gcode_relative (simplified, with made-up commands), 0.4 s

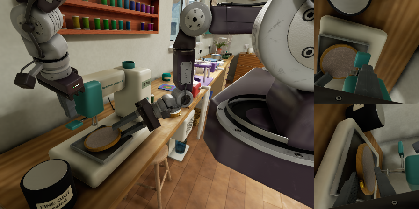R 479 119 107, 50 75 -43, 24 36 90, 34. L 540 242 207, 29 -20 -94, 94 25 24, 0. Camera 71 423 444, 56 -72 -42, -78 -63 4

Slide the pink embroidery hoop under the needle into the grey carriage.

T1 G91 G1 X0.0 Y1.0 Z-7.0 A-14.0 B9.5 C-1.1 S34.2
